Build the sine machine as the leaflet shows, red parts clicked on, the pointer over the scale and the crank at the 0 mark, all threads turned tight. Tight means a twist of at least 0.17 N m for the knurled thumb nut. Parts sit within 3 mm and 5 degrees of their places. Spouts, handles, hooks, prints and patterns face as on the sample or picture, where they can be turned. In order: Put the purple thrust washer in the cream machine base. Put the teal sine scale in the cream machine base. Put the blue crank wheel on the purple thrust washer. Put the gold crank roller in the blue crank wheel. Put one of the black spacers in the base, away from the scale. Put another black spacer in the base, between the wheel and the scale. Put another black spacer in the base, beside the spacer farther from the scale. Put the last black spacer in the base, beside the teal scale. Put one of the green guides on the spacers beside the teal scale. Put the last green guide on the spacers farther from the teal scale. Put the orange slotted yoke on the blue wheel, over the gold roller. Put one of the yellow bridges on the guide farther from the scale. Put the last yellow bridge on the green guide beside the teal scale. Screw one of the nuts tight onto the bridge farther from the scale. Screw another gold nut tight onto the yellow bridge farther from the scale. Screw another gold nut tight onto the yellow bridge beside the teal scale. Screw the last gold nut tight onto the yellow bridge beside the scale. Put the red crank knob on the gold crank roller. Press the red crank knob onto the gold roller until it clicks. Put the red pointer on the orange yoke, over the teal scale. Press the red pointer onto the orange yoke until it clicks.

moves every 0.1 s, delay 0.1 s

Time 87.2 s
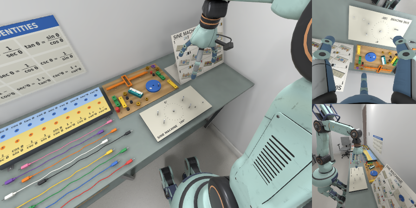C557 R540589360500600500403500476142t500418647i571541647m429541647e546511274

hold
B501498504
B503492513
B507485524
B510479535
B513474545
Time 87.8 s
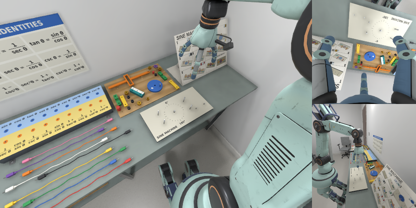C557 R540589360500600500403500476142t500418647i571541647m429541647e546511274

B515470552
B515468554
B515468553
B514471549
B512475542
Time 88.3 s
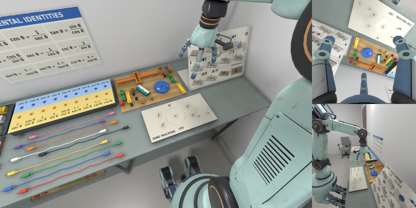C557 R540589360500600500403500476142t500418647i571541647m429541647e544511273

B509480534
B506487523
B503494511
hold
hold
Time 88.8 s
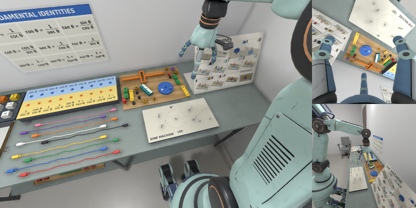C557 R540589360500600500403500476142t500418647i571541647m429541647e545511274

hold
hold
hold
hold
R500499500
R500494500e500495500
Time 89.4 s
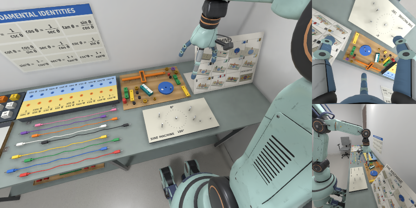C557 R540589360500600500403500476142t500418647i571541647m429541647e546511274

R500487500e500487500
R500480501e500481500
R500475501e500479500
R500474501e500478499
R500476500e500477499
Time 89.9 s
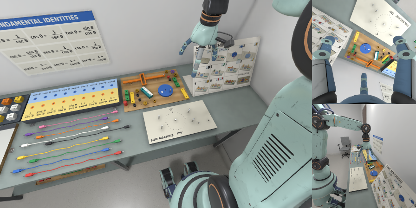C557 R540587360500600500403500476142t500418647i571541647m429541647e546512274

R500478500500500500500e500477500
R499479501e500477500
R499479501e500476500
R500479501e500475500
R500481501500500500500e500475500
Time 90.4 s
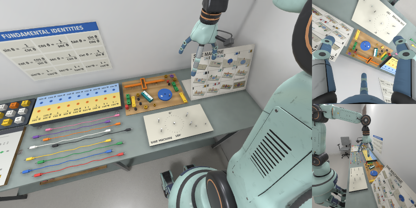C557 R540586361500600500403500476142t500418647i571541647m429541647e546511275

R500481500e500475500
R500485499e500476501
R501491499e500479502
R501499499e500489502
R500503499499500500500
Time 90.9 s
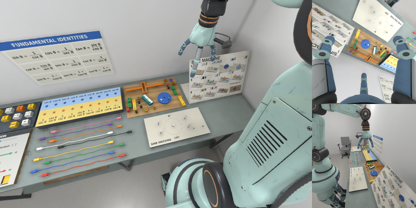C557 R540589362500600500403500476142t500418647i571541647m429541647e546509276

hold
hold
hold
hold
hold
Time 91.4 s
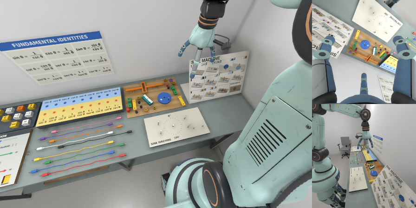C557 R540590362500600499403500476142t500418647i571541647m429541647e546508277

hold
hold
hold
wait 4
R498503502500501500500t500507500i494497500m506497500
R494508505500502500500t500512500i490494500m510494500
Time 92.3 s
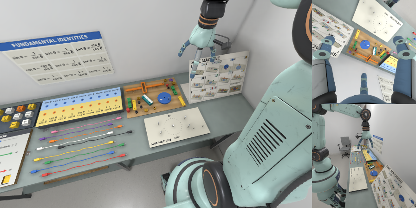C557 R540590362500600499403500476142t500418647i571541647m429541647e545508277

R489515510500504500500t500511500i490494500m510494500
R485521514501505500500t500509499i491495499m509495499
R482529519501507500500t500506500i491495500m509495500
R481534524501508500500t500505500i490495500m510495500
R482537529501508500500t500506500i490494500m510494500
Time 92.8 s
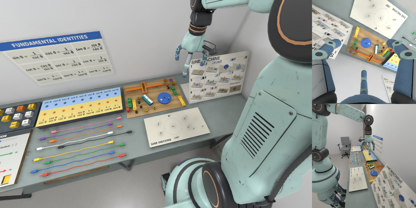C557 R533600368500600500401500484116t500433647i557533647m443533647e543511285

R483539532501509501500t500507500i490494500m510494500
R486540534501509501500t500508500i490494500m510494500
R489540537501508500500t500508500i490494499m510494499
R493541540501508500500t500508500i490494496m510494496
R495542542502509501500t500508500i490494491m510494491
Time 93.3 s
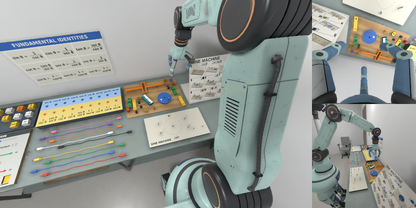C557 R525621385500600500400500500086t500443647i542524647m458524647e538523306

R499544544502509501500t500508500i488493487m512493487
R502546546502508500500t500511497i490494490m510494490
R505549547501508500500t500512492i495497494m505497494
R507552547501508500500t500512489i497498498m503498498
R509552543502508501500t500512489i497499499m503499499
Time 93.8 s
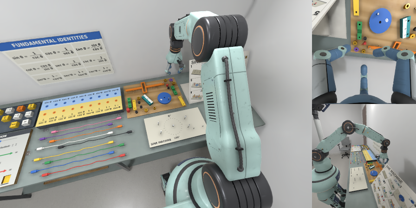C557 R524646409500600501401500516052t500459644i526515633m474515633e536549330

R509550537502507501500t500511494i496498498m504498498
R507542528502505500500t500510499i486492492m514492492
R506536519502503500500t500496503i500499500m500499500
R504527512501502500500t500497499
R502519507501501500500t500498497
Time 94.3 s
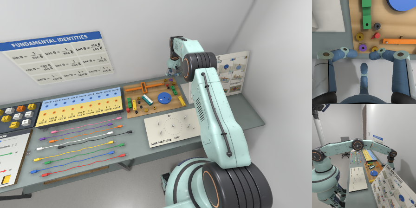C557 R528671426500600502404499527029t500473635i517510629m483510629e538582343

R501512503t500511493i494497497m506497497
R500506501t500518490i482490488m518490488
Rt500505498i493496497m507496497
R500501500t500494503i507505504m493505504
Ri513508508m487508508
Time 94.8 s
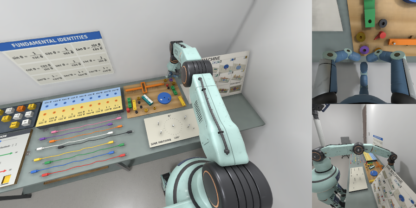C557 R528677428500600503404499528012t500483627i511506625m489506625e538589344

hold
hold
hold
hold
R499506503501500500500
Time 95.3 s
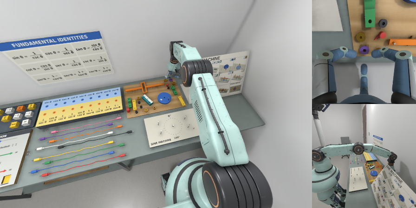C557 R528677428500600503404499528039t500473632i524514633m476514633e538589344

R498512504501501501500
R498516503
R500516502501500500500
R500515500
R500512500
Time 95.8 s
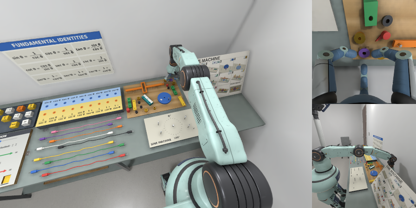C557 R528684430499600504404498528039t500473632i524514633m476514633e538596344

R500509500
R500505500
R500503500
hold
hold
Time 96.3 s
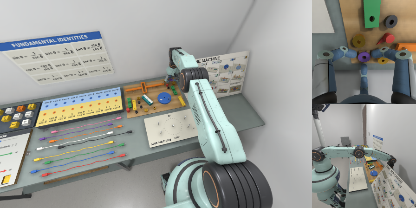C557 R528688430499600504404498528039t500473632i524514633m476514633e538599344

hold
Rt500506500i496497500m504497500
hold
Ri496497500m504497500
Rt500503500i495498500m505498500
Ri498499500m505498500
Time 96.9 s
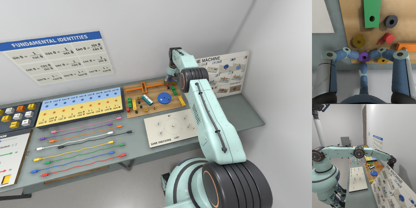C557 R528688430499600504404498528029t500478632i520511633m480511633e538599344

Rt500502501i500500499m505498500
Rt500503500m505497500
Rt500504500m504497500
Rt500499499i498499499m501499499
Rt500500499i496498499m501499498
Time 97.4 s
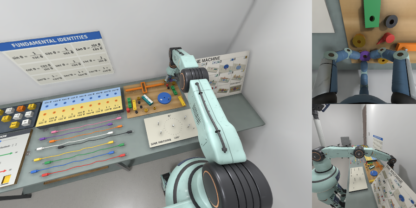C557 R528688430499600505404498528023t500481633i520512632m486509633e538599344

hold
Ri497498499
hold
hold
R500494495
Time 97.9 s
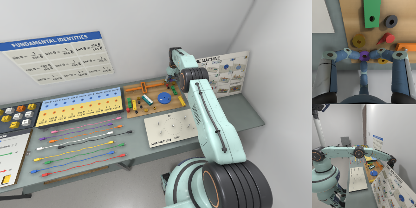C557 R528688430499600504404498528023t500480632i519511632m485508632e538599344

R499487488
R499476477
R499470466
R498464455
R498463447
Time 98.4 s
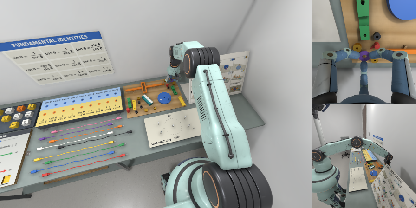C557 R527675415499600505404498528023t500480633i519511632m485508632e537566338

R498466442
R498471440
R498476439
R497480438
R497484438
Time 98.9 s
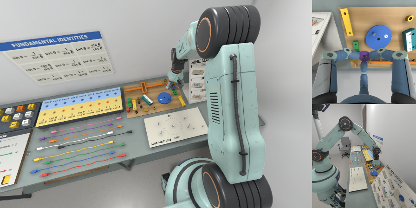C557 R526660386499600506404498528023t500480633i519511632m485508632e537539323

R498485439
R498485439
R497486439
R497487441
R498488445
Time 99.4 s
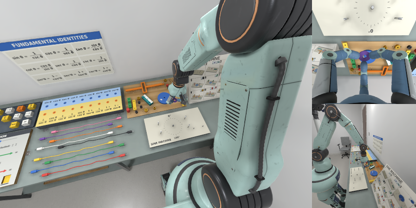C557 R525651350499600506404498528023t500480633i519511632m485508632e537517297

R499489452
R498491460
R498495471
R499498480
R500502489
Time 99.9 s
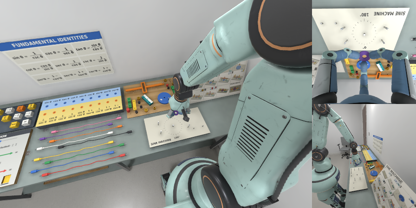C557 R525647331500600505404498528023t500480633i519511632m485508632e539511284

R500506494
R499506498
R499504500
R500503500
hold
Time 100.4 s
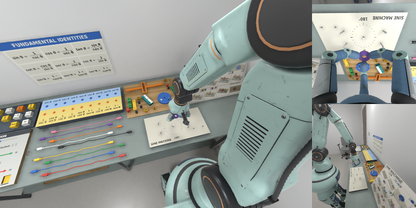C557 R524649329500600505404498528023t500480633i519511632m485508632e538511284

hold
hold
R500503499
R501509498499500500500e500508501
R501516497e501517498
R501523496e501525496
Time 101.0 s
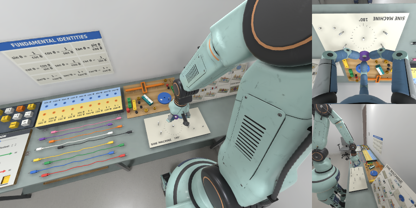C557 R525652326500600503404499528023t500480633i519511632m485508632e538513284

R500523499e501526497
R499523502e501525498
R499520504e501523496
R500518502e502521494
R500517500e502521494
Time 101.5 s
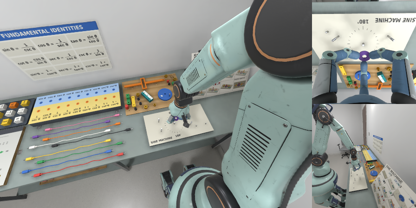C557 R525652326500600503404499528023t500480633i519511632m485508632e539514282

R500518501e501521496
R499519502e501521498
R499519502e501520498
R500520501501500500500e501521498
R500517500e501519496
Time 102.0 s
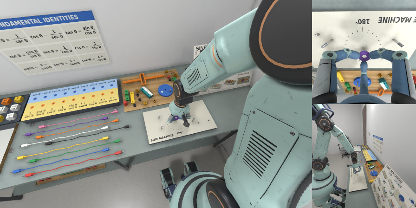C557 R525651327499600504404498528023t500480633i519511632m485508632e540513281

R500511500e502515494
hold
hold
hold
hold
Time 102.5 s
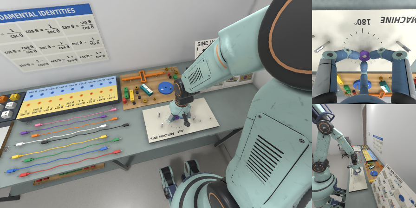C557 R525649327499600505404498528023t500480633i519511632m485508632e540513278

hold
R501504503
R503507506
R502506505
R501504502
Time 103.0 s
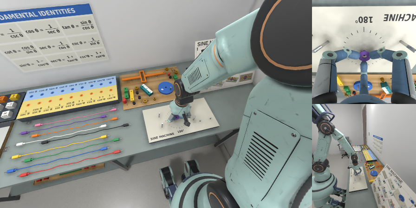C557 R526651328499600504404498528023t500480633i519511632m485508632e540514281

R500504500
R500504500
R500504500
R500504500
R500504500
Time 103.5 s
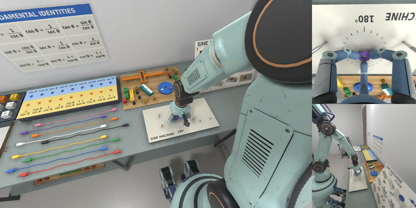C557 R526652328499600504404498528023t500480632i519511632m485508632e539515283

R500504500
R500503500
hold
hold
hold
R500503500
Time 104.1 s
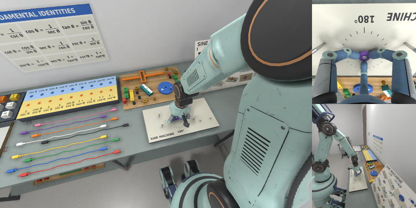C557 R526654328499600504404498528023t500480632i519511632m485508632e539516284

R500506500
R500505501
R500503501i499499499m501499500
R500502500500501500500t500501500m500499500
R500501500t500499500i501501500m499501500
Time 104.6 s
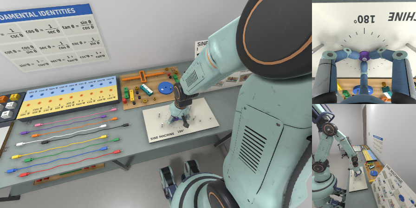C557 R526656328499600504404498529023t500480632i519511632m486508632e538516285

Rt500497500i503502501m497502500
Rt500494500i505503501m495503500
Rt500492501i507504501m492505501
Rt500493501i507504501
Rt500494501i507504501
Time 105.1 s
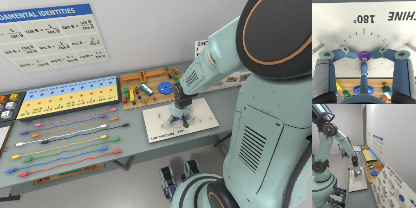C557 R526656328499600504404498529034t500474632i523513632m480512633e538517285

R500500500m498501500
R500496500
R500491500t500500501i498499501
R500483500t500502500i496498500
R500476500
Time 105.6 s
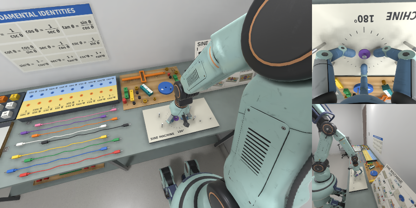C557 R526652328500600504404498529041t500471633i526515633m477514633e540515282

R500469500t500503499i499499499m502499499
R500467500t500502500i499499500m500500499
R500473500t500501500m499500500
R500483500m499500500
R500492500
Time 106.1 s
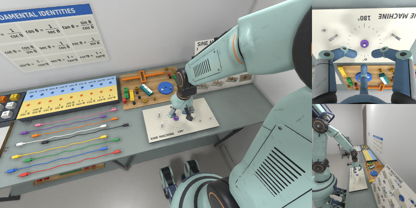C557 R526637328499600504404498529038t500473633i524514632m477513632e543509270

hold
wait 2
Rt500498502i502501502m498501502
Rt500490507i512507510m488507510
Rt500469515i529517516m471517516
Rt500457513i539522513m461523513
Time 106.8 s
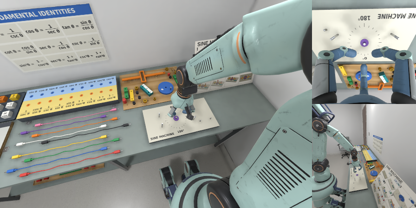C557 R526636328500600504404498529051t500467638i530517639m471517638e543509269

Rt500461507i535520505m465521505
Rt500476500
Rt500488498i510506497m490506497
Rt500493498
Rm498501499
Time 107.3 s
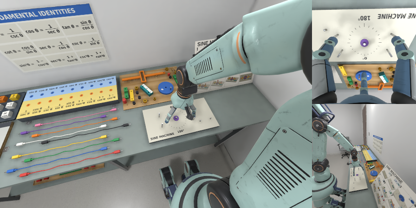C557 R526636328500600504404498529142t500422648i569540648m431540647e543509269

R498499503t500511500i491495500m510494500
R494498507t500514500i489494500
R488498514i490494500m510494500
R481499523499500500500t500507499i491495499m509495499
R474500533t500504500i490494500m509494500
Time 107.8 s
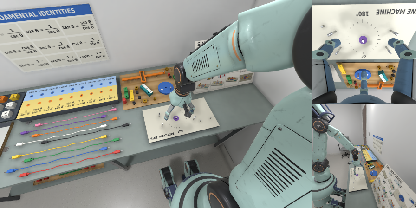C557 R523636331500600504404498529122t500432647i560535647m440535647e542510272

R468501541499501500500t500504500i490494500m510494500
R463501545t500505500i489494500m511494500
R460500548499500501500t500507500i490494500m510494500
R460500549499500501500t500508500i490494500m510494500
R462501547t500509500i490494500m510494500
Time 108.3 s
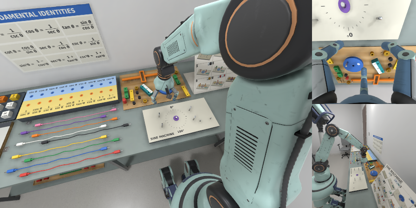C557 R505636353500600501405499530094t500440647i546526647m454526647e533520289

R465502543500501500500t500509500i490494500m510494500
R470504536t500509500i496498500m504498500
R477507529t500509500i496498500m504498500
R484510520500500501500t500511500
R490511513t500502499i495497499m505497499
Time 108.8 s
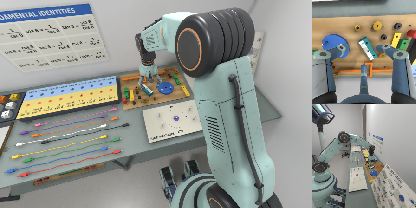C557 R487638375500600500405500531069t500453647i535520647m465520647e523536305

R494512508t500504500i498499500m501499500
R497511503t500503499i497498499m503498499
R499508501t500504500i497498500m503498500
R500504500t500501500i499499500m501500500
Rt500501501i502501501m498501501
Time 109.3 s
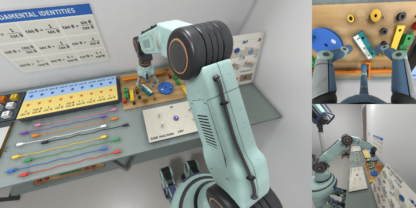C557 R484643379500600500405500531058t500461646i531518646m469518646e520542310

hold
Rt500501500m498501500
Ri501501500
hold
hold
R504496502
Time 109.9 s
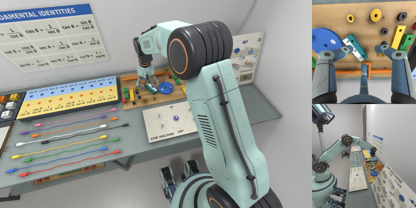C557 R484644378500600500405500531060t500462647i533519647m467519647e520542310

R509492503
R512492504
R512496504500500499500
R508502504
R504507502
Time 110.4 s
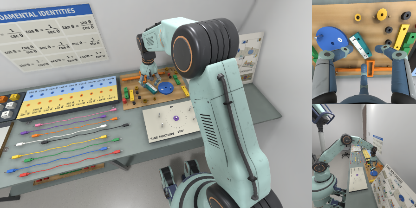C557 R488641380500600500405500531060t500462647i533519647m467519646e522540309

R502507501
R501505500
hold
R500501500
hold
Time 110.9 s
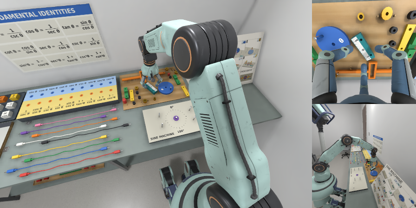C557 R490644381500600500405500531060t500462647i533519647m467519646e522541310

hold
hold
R500496500500505500500
R500493499500511500500
R499492499500519500500
R498493498500527500500
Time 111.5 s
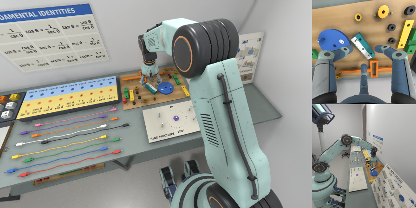C557 R490642380500600500409500542060t500462647i533519647m467519646e522541310

R498496498500535501500
R498499497500540501500
R498500498500539500500
R498500498500533500500
R499501498500526500500
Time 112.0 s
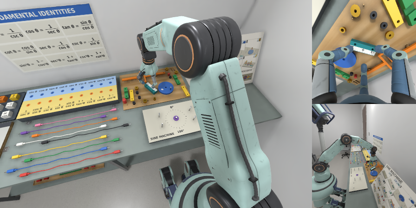C557 R488640379500600500454500589060t500462647i533519647m467519646e522539309

R499502499500518500500
R499505499500510500500
R500507500500505500500
R500507500
R500505500
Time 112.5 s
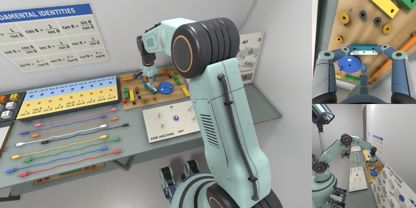C557 R488643379500600500478500597060t500462647i533519647m467519646e522540309

R500503500
hold
hold
R500500500
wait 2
R500505500
R500510500
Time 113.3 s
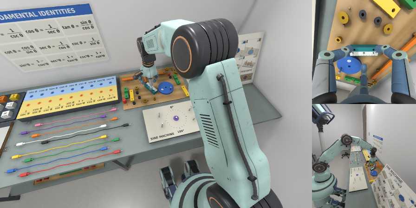C557 R488644379500600500477500597060t500462647i533519647m467519646e522540309

R500513500
R500514500
R500513500
R500511500t500505500i495497500m504498500
R500508500
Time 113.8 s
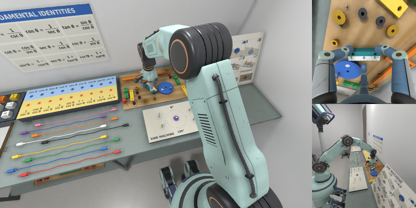C557 R488650379500600500477500597060t500462647i533519647m467519646e521543311

R500505500t500505500m504498500
Rt500505500i495497500m504498500
Rt500505500i495497500m504498500
Rt500505500i495497500m504498500
Rt500505500i495497500m501499500
